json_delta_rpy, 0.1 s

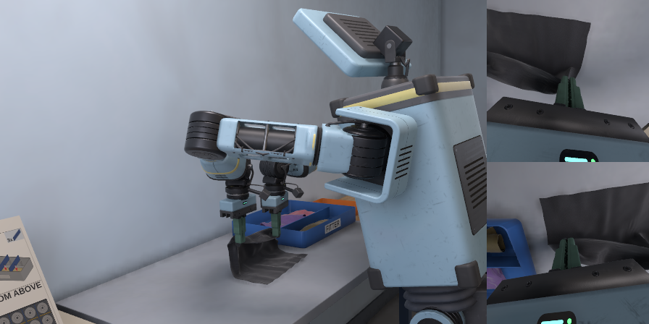R 443 -39 86, 1 0 -100, -22 98 0, 3. L 448 139 111, 1 -2 -100, 1 100 -2, 2. Base. Camera -451 1272 534, 60 -78 -14, -79 -60 -5

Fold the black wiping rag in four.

{"right": {"position": {"x": -6.2, "y": 0.5, "z": -0.9}, "rotation": {"roll": 0.0, "pitch": 0.4, "yaw": 0.4}, "grip": 0.03}, "left": {"position": {"x": -8.4, "y": 0.2, "z": -1.3}, "grip": 0.00}}
